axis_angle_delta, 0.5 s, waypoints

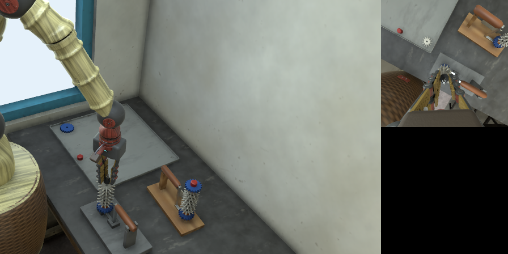R 363 -155 196, 5 5 -100, 56 -83 -1, 22. Base. Camera -174 -1085 1295, 53 58 -62, 81 -56 17

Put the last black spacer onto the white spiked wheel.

position: -0.1 0.1 -1.5; rotation: 0.02 0.04 -1.00 0.5; gripper: 3.3
base: 0.0 0.0 0.0
